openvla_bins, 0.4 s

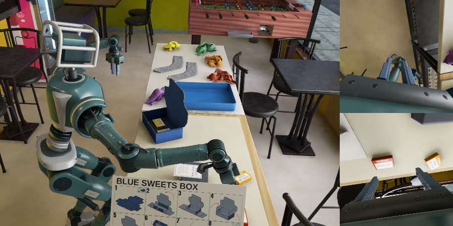R 241 288 1135, 40 77 50, -4 -53 84, 98. L -348 -258 1924, -6 87 49, 85 30 -43, 26. Base. Camera 964, 3 -84 -54

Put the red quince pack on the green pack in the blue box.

140 172 123 130 144 127 226 128 128 128 128 128 128 60 128 128 128
